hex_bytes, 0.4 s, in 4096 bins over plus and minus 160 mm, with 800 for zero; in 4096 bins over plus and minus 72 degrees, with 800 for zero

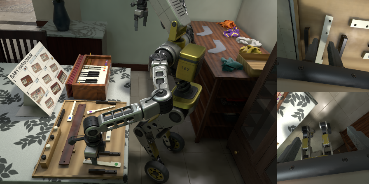R 43 490 1413, 0 100 0, 50 0 87, 110. L -142 776 525, 0 100 0, 11 0 99, 24. Base. Camera 824, 3 60 80, 100 -6 0

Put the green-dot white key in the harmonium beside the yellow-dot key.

8008008008008008000007FB80B85E800800800C79800800800
